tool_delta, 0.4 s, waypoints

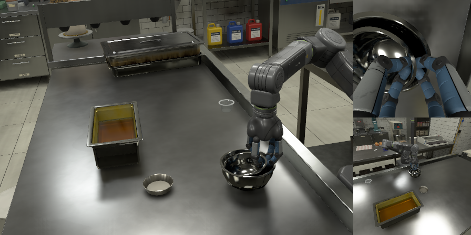R 207 614 987, 0 100 0, 75 0 -67, 7, tips 0 -12 146, 12 2 145, 1 11 145, -13 -1 145. Camera 684, -3 42 91, 100 7 0

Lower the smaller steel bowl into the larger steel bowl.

R500500501500500500518t500494501i509498502m499513503r495501501
